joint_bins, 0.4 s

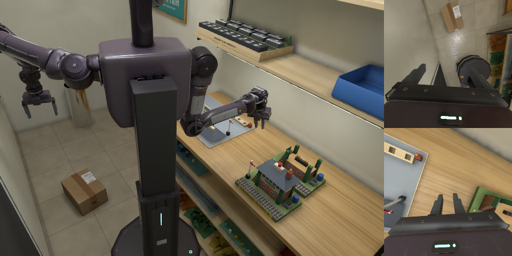R joints 2 -8 87 115 -19 -92 -24, 131 -604 131, 4 -27 -96, -71 -68 16, 24. L joints -48 121 12 95 -48 17 119, 436 462 173, 0 0 -100, 0 -100 0, 110. Torso joints 860. Base. Camera -838 134 941, 76 -28 -59, -31 -95 5

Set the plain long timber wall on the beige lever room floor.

113 119 80 133 161 137 201 56 128 128 128 128 128 128 128 255 128 128 128 128
